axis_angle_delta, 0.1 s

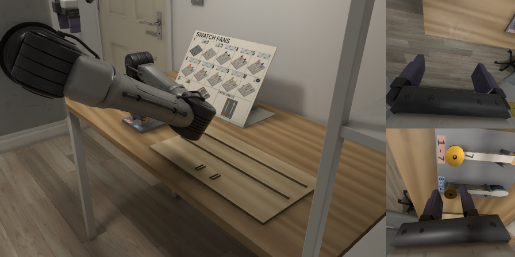R 404 70 61, 0 0 -100, 96 28 0, 36. L 331 443 304, 0 0 -100, 0 -100 0, 94. Base. Camera -146 -890 538, 56 70 -44, 78 -63 0

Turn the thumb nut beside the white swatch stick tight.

right position: -0.6 0.0 3.5; rotation: 0.00 0.00 1.00 6.5; gripper: 7.6
left position: 0.0 0.0 0.0
base: 0.0 0.0 0.0
